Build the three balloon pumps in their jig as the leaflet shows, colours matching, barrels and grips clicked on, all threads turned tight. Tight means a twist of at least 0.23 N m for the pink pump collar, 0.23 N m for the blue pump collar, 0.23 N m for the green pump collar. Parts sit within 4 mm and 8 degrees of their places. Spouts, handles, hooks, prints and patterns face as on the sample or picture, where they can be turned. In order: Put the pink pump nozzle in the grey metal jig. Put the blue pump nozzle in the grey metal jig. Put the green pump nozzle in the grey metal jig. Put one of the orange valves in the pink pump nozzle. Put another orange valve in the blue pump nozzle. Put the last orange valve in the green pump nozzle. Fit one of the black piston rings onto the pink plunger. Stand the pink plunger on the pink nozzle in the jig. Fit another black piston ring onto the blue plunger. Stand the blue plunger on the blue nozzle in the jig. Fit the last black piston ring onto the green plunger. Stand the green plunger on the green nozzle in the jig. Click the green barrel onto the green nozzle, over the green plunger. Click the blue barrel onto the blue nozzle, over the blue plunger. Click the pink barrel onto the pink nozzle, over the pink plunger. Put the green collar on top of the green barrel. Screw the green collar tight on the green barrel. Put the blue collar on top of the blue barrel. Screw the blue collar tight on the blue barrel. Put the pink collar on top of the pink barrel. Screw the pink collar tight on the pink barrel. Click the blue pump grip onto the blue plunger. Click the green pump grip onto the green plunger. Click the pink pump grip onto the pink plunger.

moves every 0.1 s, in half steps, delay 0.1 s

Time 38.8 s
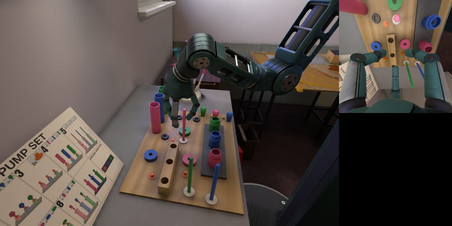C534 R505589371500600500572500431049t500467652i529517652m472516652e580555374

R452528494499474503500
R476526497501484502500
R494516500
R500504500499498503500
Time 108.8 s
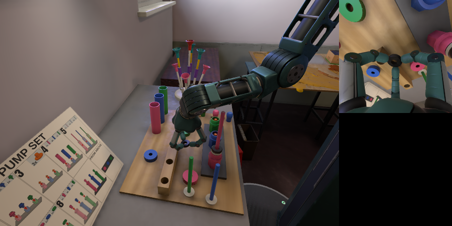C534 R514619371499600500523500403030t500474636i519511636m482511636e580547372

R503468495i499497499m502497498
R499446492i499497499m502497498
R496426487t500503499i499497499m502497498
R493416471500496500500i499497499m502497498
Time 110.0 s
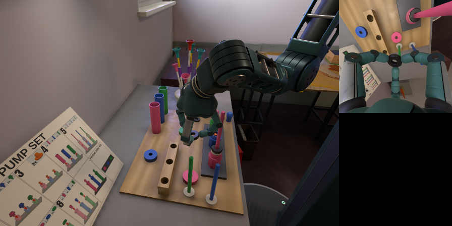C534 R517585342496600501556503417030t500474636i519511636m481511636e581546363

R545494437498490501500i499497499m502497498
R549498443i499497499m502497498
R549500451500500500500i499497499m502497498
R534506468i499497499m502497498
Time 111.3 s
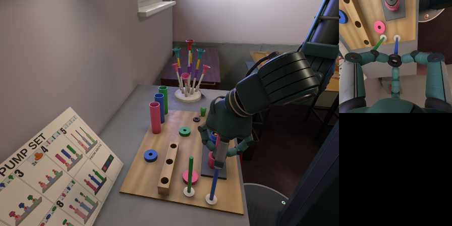C534 R530586326495600500562503421030t500475636i519511636m481511636e588547358

R502514499497500516500i499497499m502497498
R504518499496500522500i499497499m502497498
R503518497498500521500i499497499m501497498
R504522499498500515500i499497499m501497498
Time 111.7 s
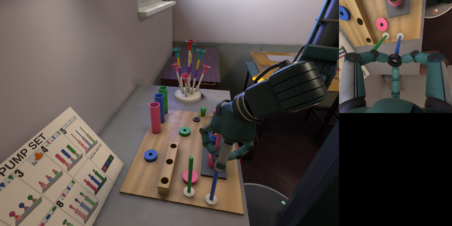C534 R531589326483599498561509421030t500475636i519511636m481511636e593549361

R502526499498500507500i499497499m501497498
R500528500499500503500i499497499m501497499
R498530501i499497499m501497499
R500542500i499497499m501497499
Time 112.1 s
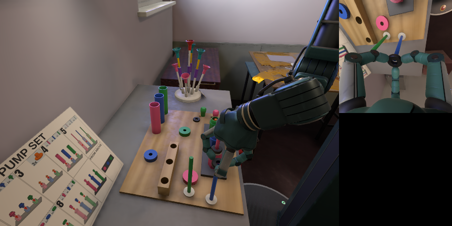C534 R530594326478598497561511421030t500475636i519511636m481511636e596550363

R500554500i499497499m502497499
R500562500i499497499m502497499
R500562500i499497499m501497499
R500550500i499497499m501497499
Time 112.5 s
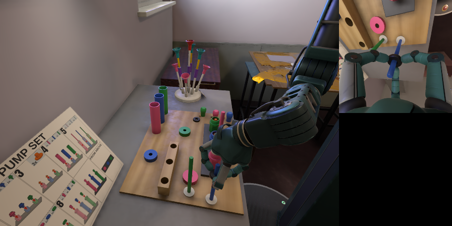C534 R530606326478598497561511421030t500475636i519511636m481511636e596551364

R500536500i499497499m501497499
R500522500i499497499m501497499
R500512500i499497499m501497499
Ri499497499m501497499
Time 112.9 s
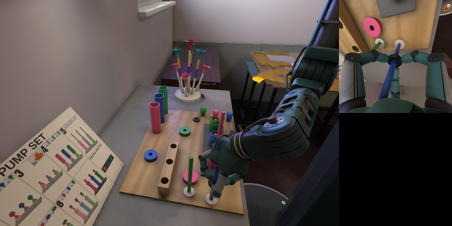C534 R530614326478598497561511421030t500475636i519511636m481511636e596551363

Ri499497499m501497499
Ri499497499m501497499
Ri499497499m501497499
Ri499498500m501497499
R500500500501500489500t500501500i500499500m500499500
R500498500503500476500t500499500m499500500
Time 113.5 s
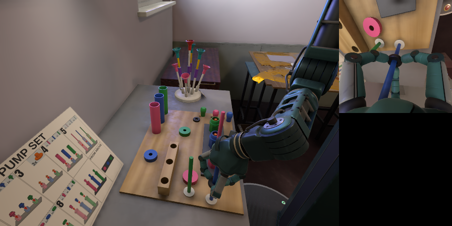C534 R530614326481598497561510421030t500475636i520511636m481511636e595550363

R498498501504500472500i501501500m499501500
R496498501502500472500t500498500i502501500m498501500
R498498501502500480500t500497500i503502500m497502500
Rt500497500i505503500m494503500
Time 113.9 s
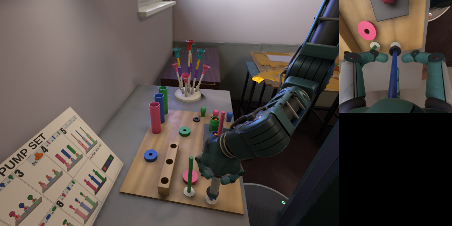C534 R530614326499600499562500421033t500473636i521512636m480512636e589548359

hold
hold
hold
hold
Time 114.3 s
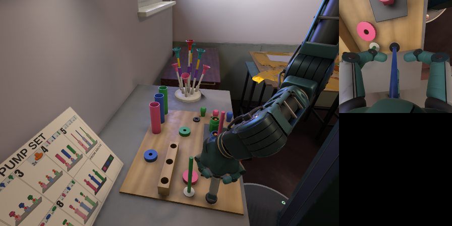C534 R531613326500600500562500421042t500471636i525514636m475514636e588547358

R500502500t500499500i498499500m502499500
Rt500502500i496498500m504498500
R500502500
Rt500506500i496498500m504498500
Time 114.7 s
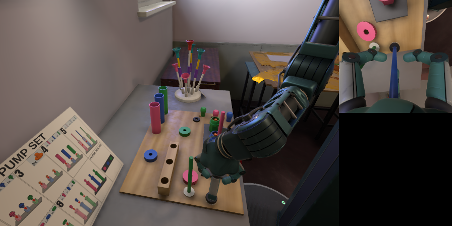C534 R531614326500600500562500421038t500471636i523513636m477513636e588547358

Ri496498500m504498500
Ri496498500m504498500
Rt500503500i496498500m504498500
Rt500503500i496498500m504498500
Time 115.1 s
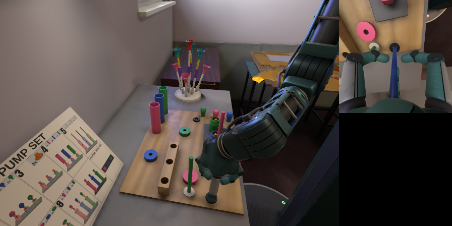C534 R531614326500600500562500421029t500476636i519511636m481511636e588547358

Rt500503500i496498500m504498500
Rt500504500i496498500m504498500
Rt500504500i496498500m504498500
Rt500504500i496498500m504498500
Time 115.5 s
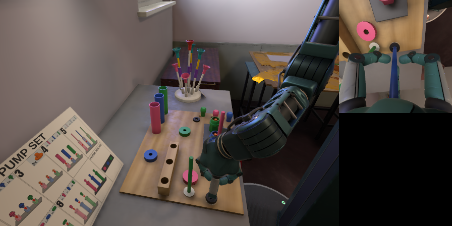C534 R531614326500600500562500421019t500480636i515508636m485508636e588547358

Rt500504500i496498500m504498500
Rt500504500i496498500m504498500
Rt500504500i496498500m504498500
Rt500504500i496498500m504498500
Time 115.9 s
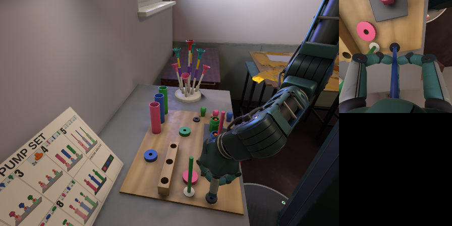C534 R531614326500600500562500421010t500485636i511506636m490506636e588547358

Rt500500499i498499499m502499499
Rt500503498i495497496m505497496
R501498502t500505496i492496493m508496493
R503484501t500506496
R504466501
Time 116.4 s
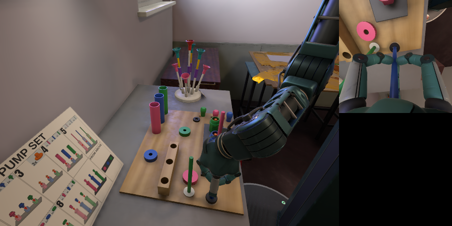C534 R531613326500600500562500421007t500486636i509505636m491505636e588547358

R518452505
R537442509
R560442517
R577448524500498500500
